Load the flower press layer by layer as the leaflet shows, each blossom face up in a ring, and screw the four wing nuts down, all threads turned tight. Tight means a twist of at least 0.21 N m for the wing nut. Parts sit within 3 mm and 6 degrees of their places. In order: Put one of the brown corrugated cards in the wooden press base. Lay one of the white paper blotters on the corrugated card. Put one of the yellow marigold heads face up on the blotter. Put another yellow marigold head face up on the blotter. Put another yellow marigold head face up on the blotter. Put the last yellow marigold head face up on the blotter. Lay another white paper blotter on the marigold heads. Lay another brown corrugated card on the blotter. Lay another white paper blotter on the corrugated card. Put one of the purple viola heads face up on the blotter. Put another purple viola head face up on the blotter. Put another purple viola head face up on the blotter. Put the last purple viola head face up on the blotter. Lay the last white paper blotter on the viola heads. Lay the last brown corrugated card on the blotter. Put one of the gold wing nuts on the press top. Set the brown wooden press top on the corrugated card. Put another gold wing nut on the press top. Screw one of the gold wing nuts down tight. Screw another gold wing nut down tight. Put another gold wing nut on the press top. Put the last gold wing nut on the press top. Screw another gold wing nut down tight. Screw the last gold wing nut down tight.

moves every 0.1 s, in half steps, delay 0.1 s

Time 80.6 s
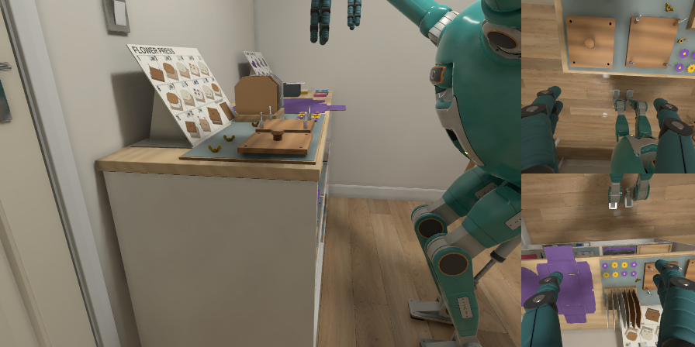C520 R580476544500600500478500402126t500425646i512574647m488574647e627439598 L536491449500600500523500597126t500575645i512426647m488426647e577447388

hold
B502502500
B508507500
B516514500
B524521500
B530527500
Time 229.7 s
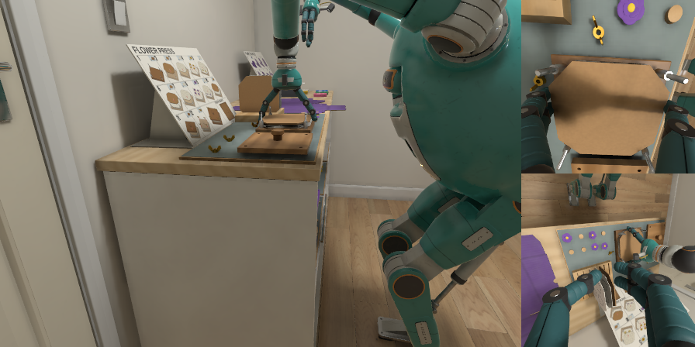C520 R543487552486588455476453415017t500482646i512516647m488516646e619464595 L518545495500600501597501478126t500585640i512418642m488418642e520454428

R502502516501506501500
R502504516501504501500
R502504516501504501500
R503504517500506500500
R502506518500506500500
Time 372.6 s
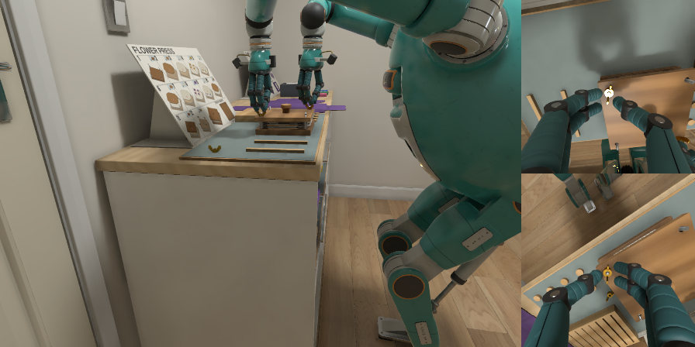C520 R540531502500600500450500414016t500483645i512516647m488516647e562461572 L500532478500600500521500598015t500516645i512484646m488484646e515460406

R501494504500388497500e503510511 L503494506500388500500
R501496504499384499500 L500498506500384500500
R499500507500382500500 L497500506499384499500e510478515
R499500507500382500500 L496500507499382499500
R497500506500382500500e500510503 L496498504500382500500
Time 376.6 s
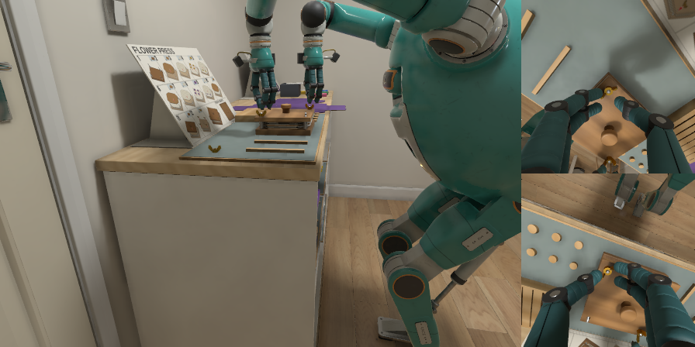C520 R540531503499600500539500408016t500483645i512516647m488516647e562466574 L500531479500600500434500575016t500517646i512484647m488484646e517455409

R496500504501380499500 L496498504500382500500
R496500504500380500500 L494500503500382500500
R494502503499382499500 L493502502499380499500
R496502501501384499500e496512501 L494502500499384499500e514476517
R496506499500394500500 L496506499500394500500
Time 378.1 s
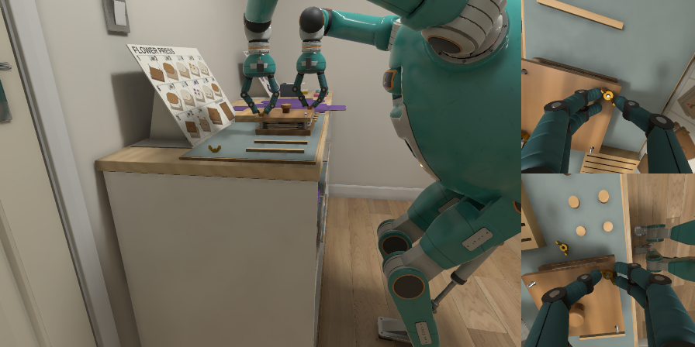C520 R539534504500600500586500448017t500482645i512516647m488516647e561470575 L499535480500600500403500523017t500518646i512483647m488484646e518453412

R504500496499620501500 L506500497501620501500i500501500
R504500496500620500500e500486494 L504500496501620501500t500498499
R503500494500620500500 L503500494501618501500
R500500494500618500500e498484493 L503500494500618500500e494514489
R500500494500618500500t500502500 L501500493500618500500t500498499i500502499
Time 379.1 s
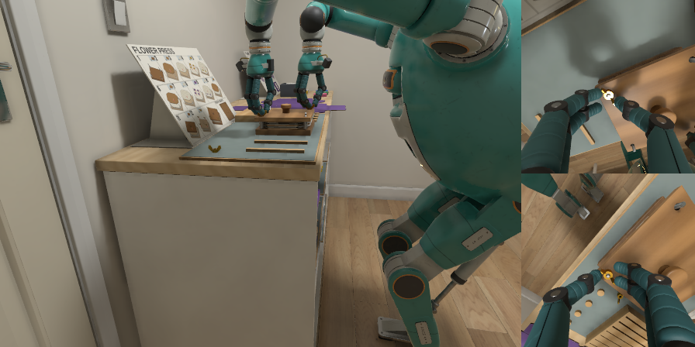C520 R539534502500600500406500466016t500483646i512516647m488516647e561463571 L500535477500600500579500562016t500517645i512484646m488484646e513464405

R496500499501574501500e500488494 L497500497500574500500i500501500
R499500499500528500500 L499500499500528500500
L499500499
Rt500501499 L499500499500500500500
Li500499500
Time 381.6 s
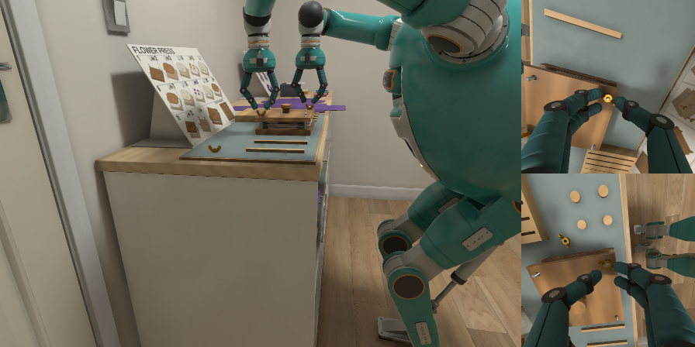C520 R538531501500600500595500468016t500483645i512516647m488516647e559471573 L499531477500600500400500501016t500517645i512484646m488484646e519450409

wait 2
R500506500500502500500 L500506500500504500500
R500514500 L500512500500506500500
R500520500e499502499 L500518500
R500520500500508500500 L500520500500510500500
R497512500500544500500 L497514500500544500500
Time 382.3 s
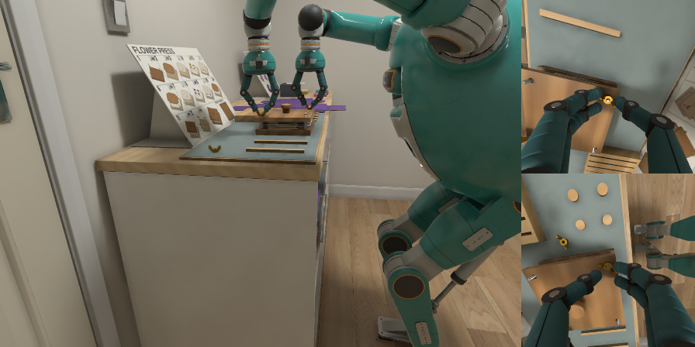C520 R538534501500600500594500466016t500483645i512516647m488516647e559472573 L499534477500600500400500505016t500517645i512484646m488484646e518452409

R496504501500584500500 L496504501500582500500e493516496
R496500504500602500500 L496500501500600500500
R496498504499604501500e507488504 L494500503501604501500
R499500504499604501500 L496500504503604500500
R499500504500606500500t500501501e504486499 L496500504501606501500
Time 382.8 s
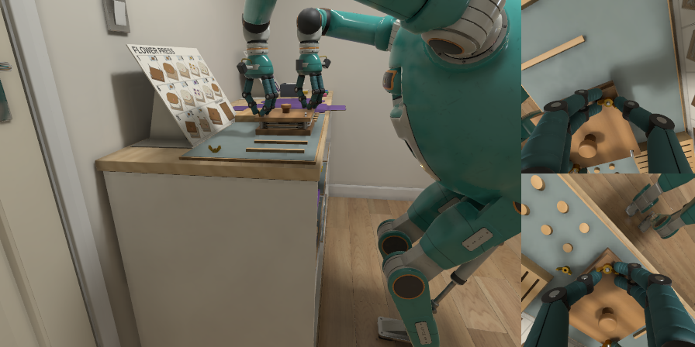C520 R537535502500600500540500408016t500482645i512516647m488516647e560470573 L498535477500600500434500575016t500517645i512484646m488484646e516457408

R499500504500606500500 L497500503500606500500
R500500506500606500500 L499500504500604500500e494516500
R502500507500606500500 L500500506500604500500
R503500506500606500500e507486501 L500500506501604501500
R504500504500604500500t500500499 L501500504503604500500t500499500
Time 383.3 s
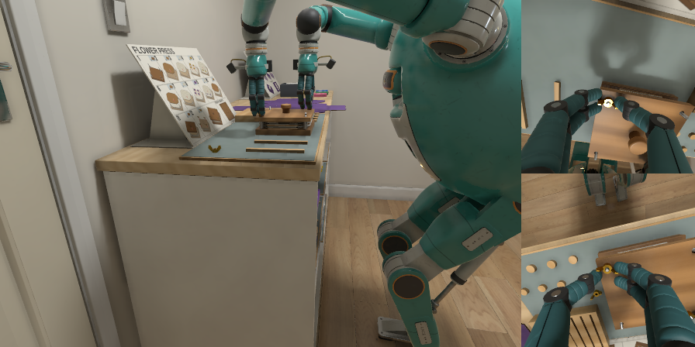C520 R537535504500600500444500417016t500483646i512516647m488516647e561467574 L497535479500600500527500596017t500518645i512484646m488484646e514462408

R506500503500604500500 L503500503500606500500t500499501
R506500503500606500500e506484500 L503500503500606500500e497512503
R504500501501606501500i500499500 L504500504501604501500
R506500500501606501500i500499499 L506500503501604501500
R504500499500602500500e504486499 L506500500500602500500m500501500
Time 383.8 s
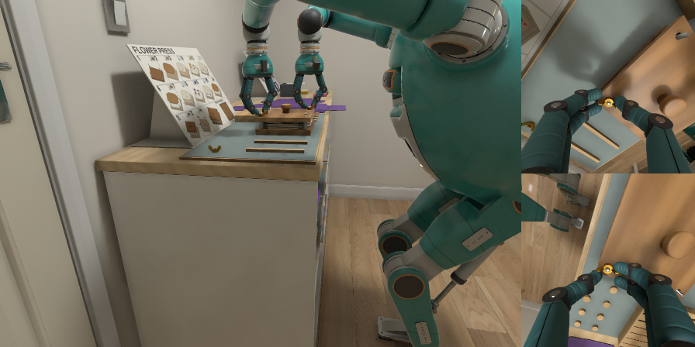C520 R538535504500600501400500501016t500483645i512516647m488516647e562463573 L498535480500600500595500530017t500517646i512484646m488484647e512467407

R504500499499582501500 L504502499500582500500t500499499
R503498497499562501500i500499500 L504500499500562500500e499506496
R501498499500554500500 L501500499500552500500m500501500
R501500499500552500500 L501500499500552500500
R501500499500550500500t500501500 L503500497500552500500
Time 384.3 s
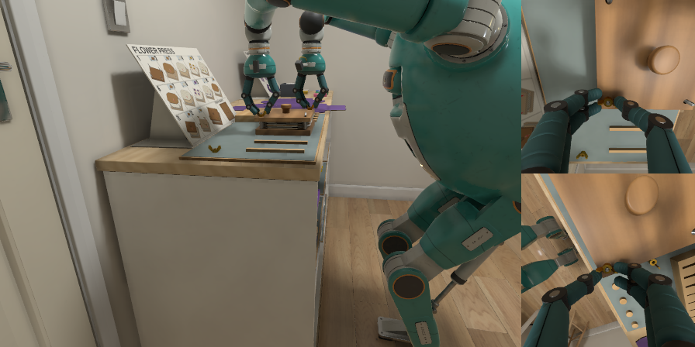C520 R539535504500600500423500563016t500482645i512516646m488516647e563461573 L499535480500600500593500464017t500517646i512484646m488483647e512469407

R501498499500550500500 L503500497500550500500m500502500e500500500
R501500499500552500500e501490496 L503500497500550500500
R501500499500548500500 L503500497500548500500
R500500500500530500500 L500500497501532499500t500499499
R500500500501512501500t500502500 Lm500503499
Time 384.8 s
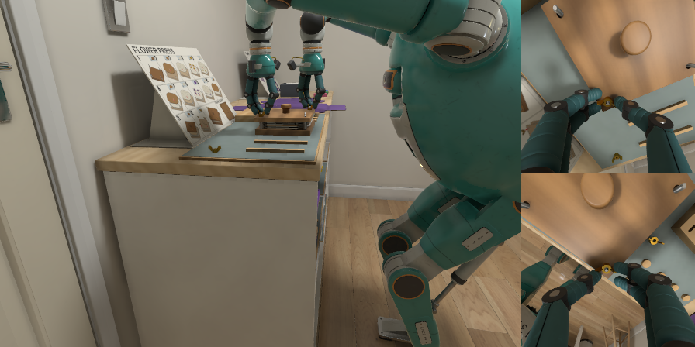C520 R540535503500600500457500590016t500482646i512515646m488516647e563459572 L500535479499600500569501428017t500517646i512484646m488483647e512469406

hold
Lm500504499
Rt500499499i500505500m500504500 L500500500500498500500t500504500i500496500m500499499
R497500503501490499500t500489499i500515500m500513500 L500500500500490500500t500515500i500488500m500489499
R497498503500478497500t500486499i500518500 L500500500499478499500t500517499i500488500m500487498
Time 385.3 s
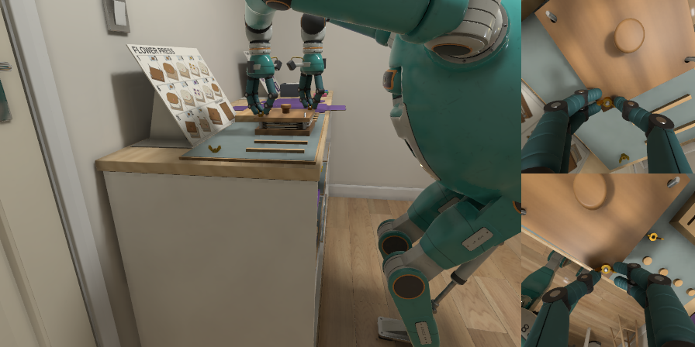C520 R540535503500600500458500591020t500480646i512518647m488518647e563459572 L500535479500600501569501427020t500519645i512481646m488482647e512470406

R497496500499472499500t500487499i500511500 L499496501499470499500t500513500m500487499
R499492501500470500500t500495500i500503500 L499492501500470500500t500503500m500494500
R500482500500476500500t500501500i500498500 L500482500500476500500t500498501m500499501
R500472500500482500500 L499472496500482500500
R497468503500474500500 L493468487500474500500
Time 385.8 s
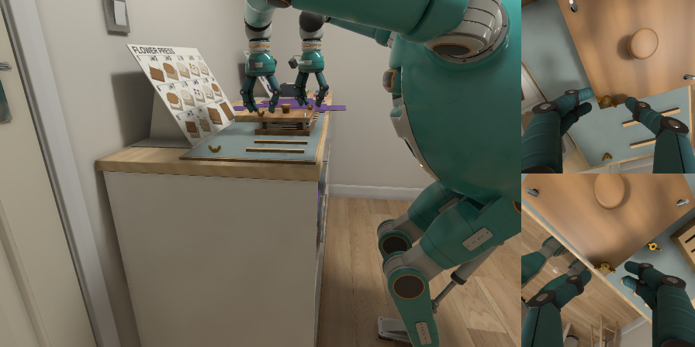C520 R539532504500600500437500578043t500469645i512530647m488529647e564459573 L499532479500600500584500446044t500531645i512471647m488469646e512467406

R496470504500458500500 L490470479500460500500m500501500
R493478507499436499500e509496506 L483480469500436500500m500501500
R490488510499416499500 L475490462497414500500e508480472
R492494511500402500500 L473496459499402499500e508482472
R492498511500396500500 L471498458500396500500e507488470
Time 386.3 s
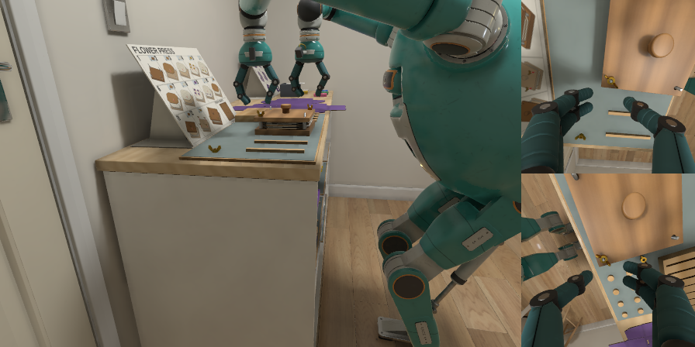C520 R538526506500600500405501531042t500470645i512529647m488529647e566459575 L495527472500600500600500501043t500530646i512471647m488471646e514462399

R490502510500394500500 L471500455500396500500e507492467
R490500510500394500500 L471498455499396499500e508488472
R492500511500394500500 L472500457499394499500e510486473
R492500511500394500500 L472500457499394501500
R490502510500394500500 L472500457499394501500
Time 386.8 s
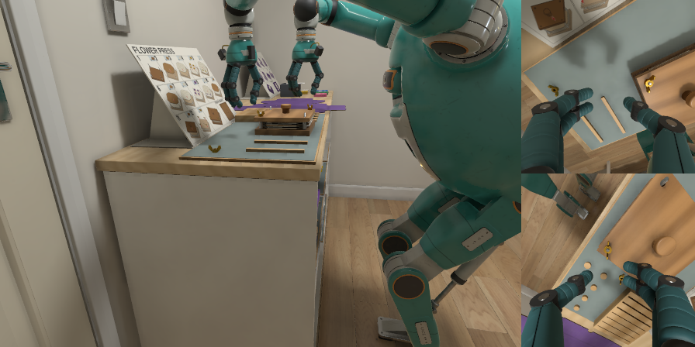C520 R535526509500600500422500437042t500470645i512529647m488529647e566464577 L487527459500600500554500584042t500530646i512471647m488471646e516460391

R490502510500394500500 L472500457499394499500
R490500510500394500500e500512506 L471500455499396499500e511490477
R492500511500394500500e501510504 L471500455500396500500e511486480
R493500510501394499500e500512506 L472500457500394500500
R492500509501394499500e499512504 L472500457500398500500
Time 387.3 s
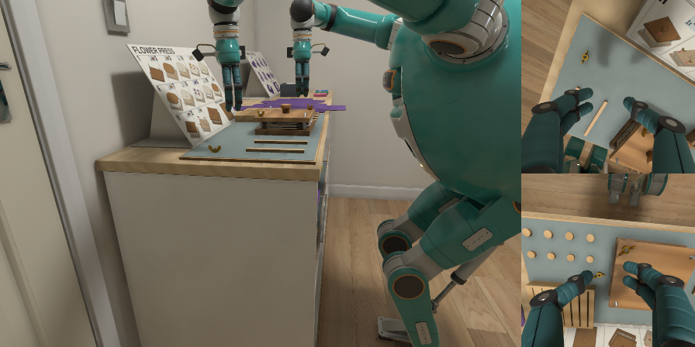C520 R533526512500600500511500401042t500470645i512529647m488529647e566468579 L479527447500600501458499591042t500530646i512471647m488471646e519457384

R490500510499394499500e500516506 L470504457497410500500
R492500511499394499500e503516508 L470508457499428499500
R492500511500394500500e501510504 L473518459500452500500
R490500510500396500500e499510501 L478532462500474500500
R486502514500406500500 L484544473
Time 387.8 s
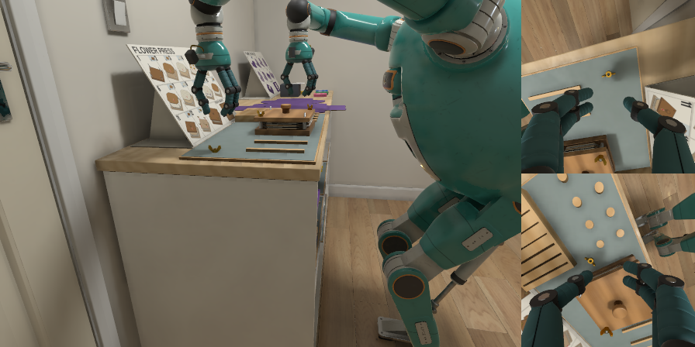C520 R530526515501600500590500456042t500470645i512529647m488529647e566472580 L472530436500600500411500545042t500530646i512471647m488471646e520458380

R482508519500422500500 L490550487
R481520526500446497500 L497546494
R479528527498470493500 L499530499
R482540521500486489500 L500516500
R486548514501496484500 L500506500
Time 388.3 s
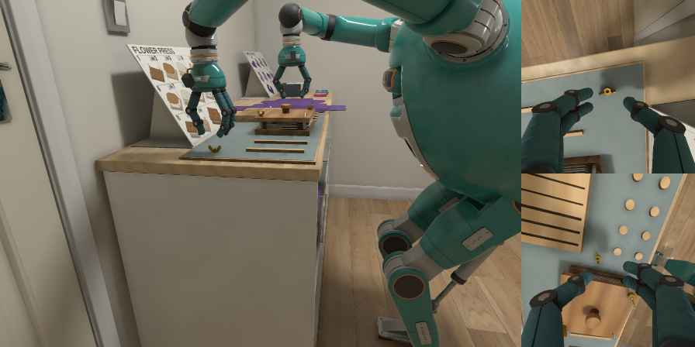C520 R525531521504600500600496508042t500470645i512529647m488529647e566478581 L470540433500600500410500543042t500530646i512471647m488471646e518463380

R493542507503500486500
R497530500503500489500
R500516500
hold
hold
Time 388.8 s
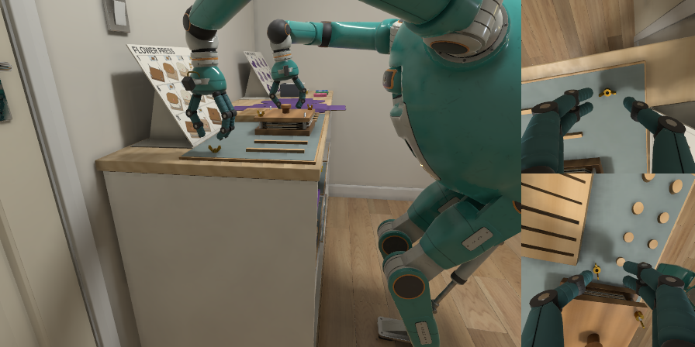C520 R524539522514599501599485509042t500470645i512529647m488529647e563482579 L470541433500600500410500543042t500530646i512471647m488471646e518463380

hold
hold
R499512499e500496500 L500508497499500501500
R499524499e497502497 L500518497
R499530499e500514503 L500526497
R497528500 L500528497
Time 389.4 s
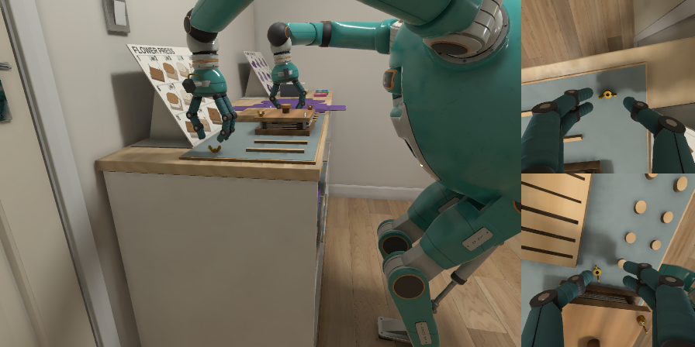C520 R524542522514599501599486509042t500470645i512529647m488529647e562482579 L470543432500600500410500543042t500530646i512471647m488471646e518464380

R503524500 L501528499
R504516501 L500518500
R510510504
R513502504 L500504500
R514500503
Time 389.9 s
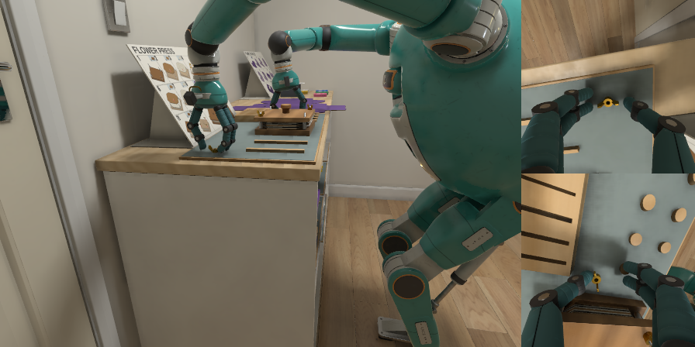C520 R525547522514599501599486509042t500470645i512529647m488529647e563484580 L470548432500600500410500543042t500530646i512471647m488471646e517466380

R514500503
R513500501
R514500500
R514500497
R513500493
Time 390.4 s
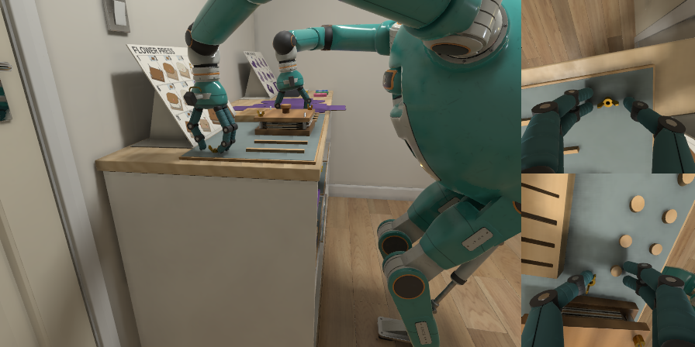C520 R529547522514599502599486509042t500470645i512529647m488529647e565484581 L470548432500600500410500543042t500530646i512471647m488471646e517466380

R510500493
R508496497
R504484499
R497474500499502501500
R486476497500510506500
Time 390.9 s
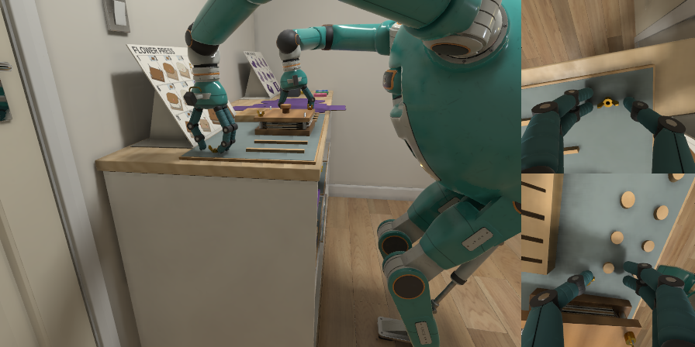C520 R531545521514599501599486509042t500470645i512529647m488529647e566483582 L470548432500600500410500543042t500530646i512471647m488471646e517466380

R476482490502518510500
R467486485500524511500
R466490484500524514500
R469492483500522514500e491490492
R474492486500520511500e493490493
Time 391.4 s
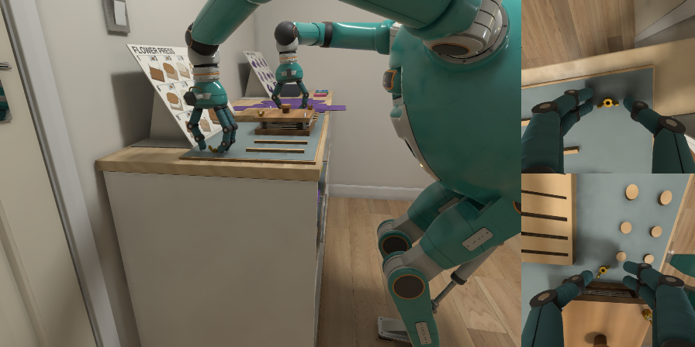C520 R524541518504600500599496490042t500470645i512529647m488529647e563481579 L470548432500600500410500543042t500530646i512471647m488471646e517466380

R486496495e497494497
R496500499
hold
R500502500500500500500
R500500500
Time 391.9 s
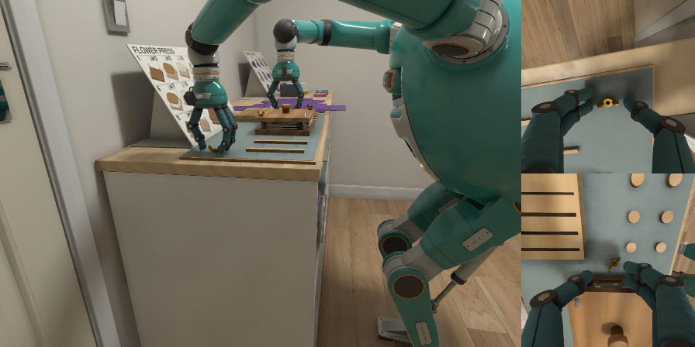C520 R521540517500600500599500483042t500470645i512529647m488529647e563480579 L470548432500600500410500543042t500530646i512471647m488471646e517466380

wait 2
R500494500
R500488500
R500474500
R504462501
R513454504500502500500
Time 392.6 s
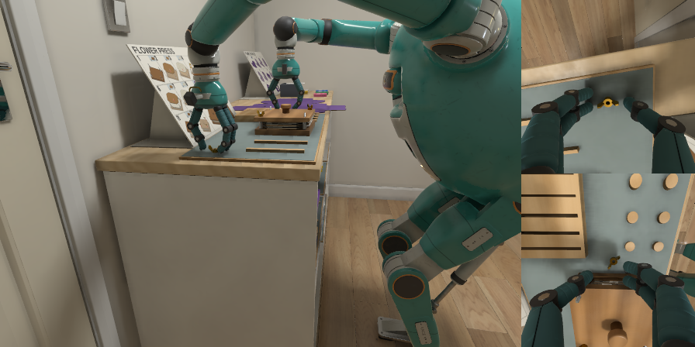C520 R521536517500600500599500483042t500470645i512529647m488529647e563478579 L470548432500600500410500543042t500530646i512471647m488471646e517466380

R524456510500504500500
R534478514500504497500
R540502514498504493500
R531530511498502487500
R518546507498500484500
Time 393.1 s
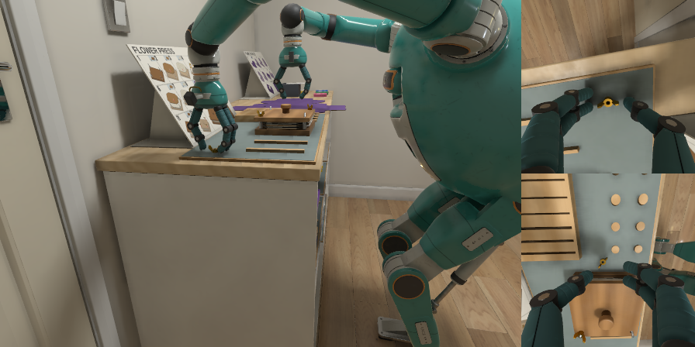C520 R529530520503600499598497480042t500470645i512529647m488529647e568476583 L470548432500600500410500543042t500530646i512471647m488471646e517466380

R507544504497500486500
R501532501497500489500
R500518500498500493500e496504499
hold
hold
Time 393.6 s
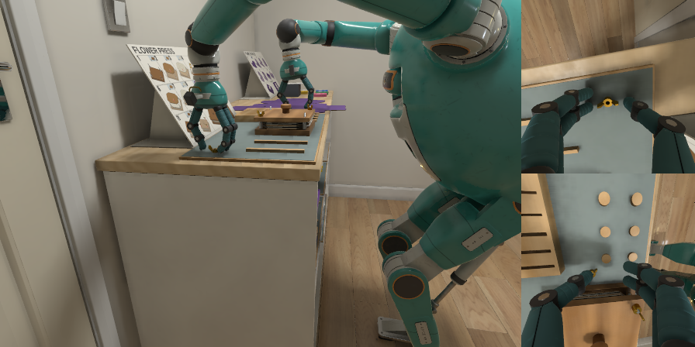C520 R531539520514599497597486480042t500470645i512529647m488529647e567480582 L470549432500600500410500543042t500530646i512471647m488471646e517467379

hold
hold
hold
R500514500
R501526499
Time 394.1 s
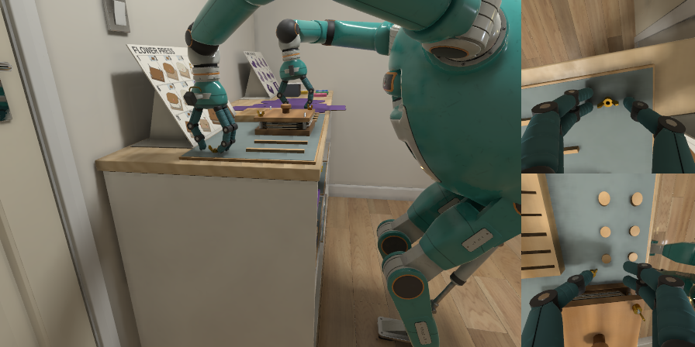C520 R531540520513599497597486480042t500470645i512529647m488529647e567480582 L470548432500600500410500543042t500530646i512471647m488471646e517467379

R501530499
R500528497
R503524497
R504516496
R507508493
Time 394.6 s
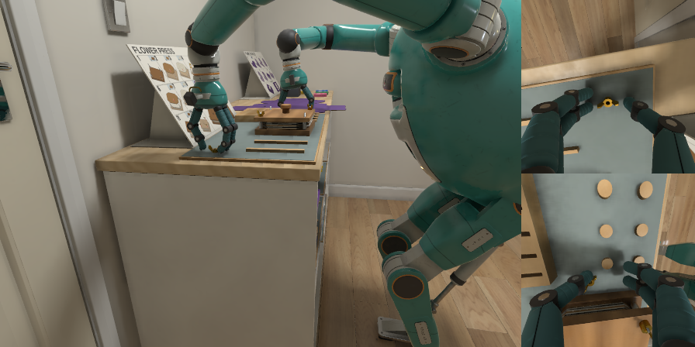C520 R531547520513599497597486480042t500470645i512529647m488529647e566484582 L470548432500600500410500543042t500530646i512471647m488471646e517467379

R510504490
R510500490
R510500490
R508500489
R507498490
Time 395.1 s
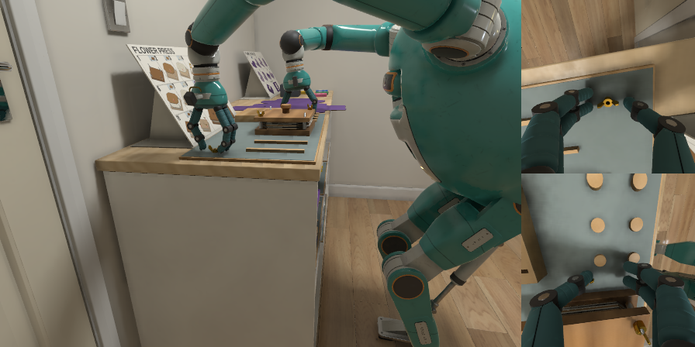C520 R534547517513599497597486480042t500470645i512529647m488529647e565484582 L470548432500600500410500543042t500530646i512471647m488471646e517467379

R504488496
R500476500
R489474503506500500500
R475478503514498500500
R466482503520498500500
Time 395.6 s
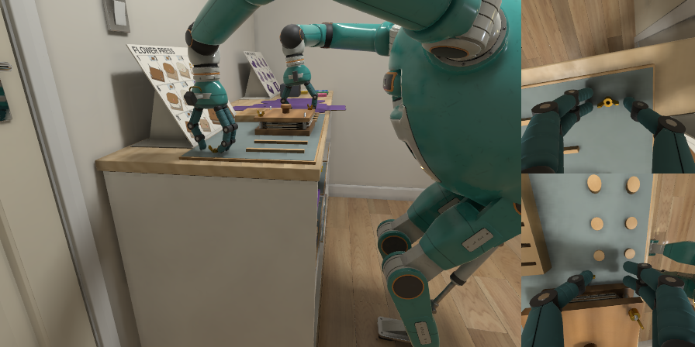C520 R532542517513599502597487480042t500470645i512529647m488529647e563482579 L470548432500600500410500543042t500530646i512471647m488471646e517467379

R462486502523498502500e463480458
R465490502521498501500
R470492502517498500500
R483496503510498501500
hold
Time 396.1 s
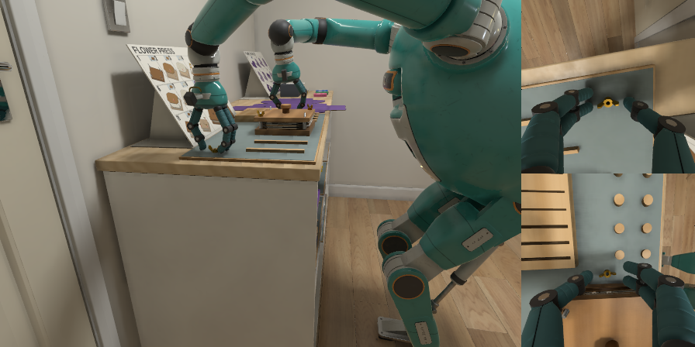C520 R524540518513597518598491480042t500470645i512529647m488529647e555479570 L470549432500600500410500543042t500530646i512471647m488471646e517466380

hold
hold
hold
R500496500
R500490500
R500476500
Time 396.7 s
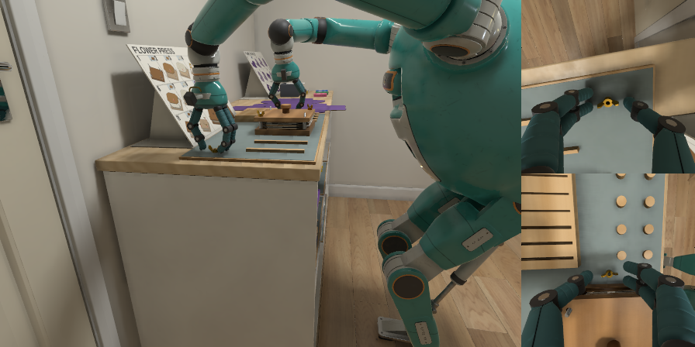C520 R524539518512597519598492480042t500470645i512529647m488529647e555478571 L470548432500600500410500543042t500530646i512471647m488471646e517466380

R500464497500502500500
R501456499500510500500
R501456499500524503500
R501462499499546507500
R503474500499566510500e514478508
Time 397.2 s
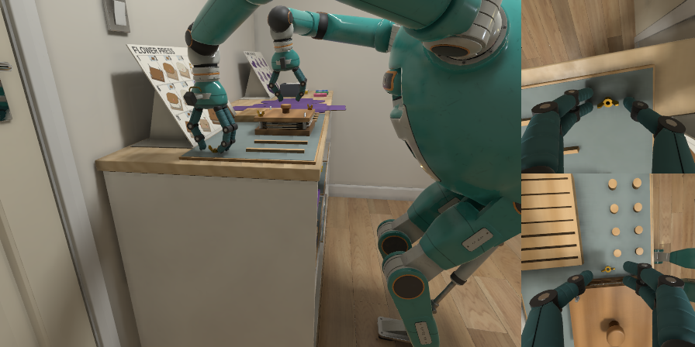C520 R524529517513598517594493468042t500470645i512529647m488529647e557473571 L470548432500600500410500543042t500530646i512471647m488471646e517466380

R501488501499584513500
R501496501499596516500
R500498500497600517500
R501502501496602516500e526490522
R501502501497602514500
